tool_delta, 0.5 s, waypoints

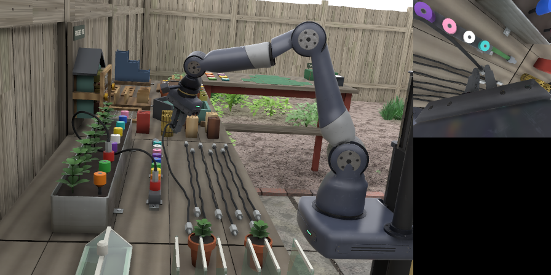R -75 361 1450, -25 95 21, -73 -33 60, 15. Base. Camera 472, 2 26 97, 100 -7 0

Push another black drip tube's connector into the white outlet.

R526495480501538552485 B500500500
